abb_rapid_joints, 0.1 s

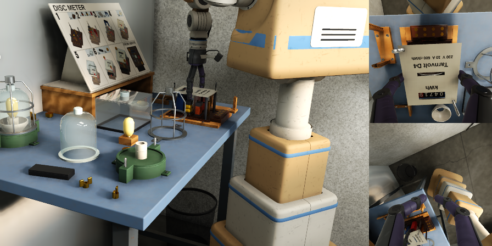R joints 125 24 -108 127 -69 23 -3, 303 -176 230, 0 0 -100, -96 -27 0, 15, tips 0 -16 146, 0 15 147. L joints 102 21 -116 123 -65 -1 139, 290 178 89, -3 0 -100, -65 76 2, 104, tips 0 63 146, 0 -57 147. Torso joints 563. Base. Camera -868 858 413, 83 -46 -31, -47 -88 5
T_ROB_R: MoveAbsJ [125.1,24.0,-107.5,126.6,-68.8,23.2,-3.4], vmax, fine, tool0;
T_ROB_R: g_MoveTo 14.9;
T_ROB_R: Set_thumb [0.0,-16.0,145.9];
T_ROB_R: Set_index [0.0,15.5,146.7];
T_ROB_L: MoveAbsJ [102.0,20.9,-116.3,122.7,-65.1,-0.9,139.3], vmax, fine, tool0;
T_ROB_L: g_MoveTo 103.6;
T_ROB_L: Set_thumb [0.0,62.7,146.2];
T_ROB_L: Set_index [0.0,-57.5,146.6];
Set_torso [562.6];
Set_base [0.0,0.0,0.0];

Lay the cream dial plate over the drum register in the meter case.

T_ROB_R: g_MoveTo 14.8;
T_ROB_R: Set_thumb [0.0,-16.8,145.9];
T_ROB_R: Set_index [0.0,15.3,146.7];
T_ROB_L: MoveAbsJ [101.9,21.0,-116.4,122.7,-65.0,-1.2,139.1], vmax, fine, tool0;
T_ROB_L: g_MoveTo 89.0;
T_ROB_L: Set_thumb [0.0,60.2,146.6];
T_ROB_L: Set_index [0.0,-53.3,147.1];
Set_base [0.1,-0.1,0.0];
